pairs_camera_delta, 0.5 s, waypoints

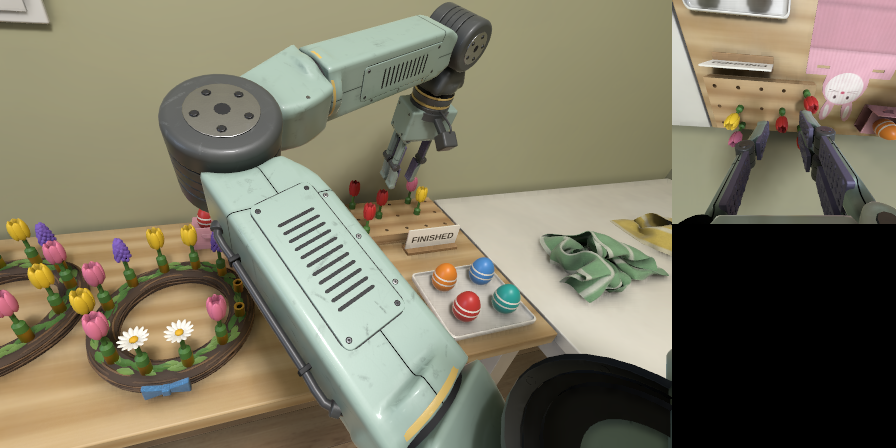R 123 -97 651, -17 64 75, -94 14 -33, 36. Camera 455, 8 -81 -58

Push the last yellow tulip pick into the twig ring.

position x=+67 y=-18 z=+77 rotation rx=+0.3 ry=+3.2 rz=+2.4
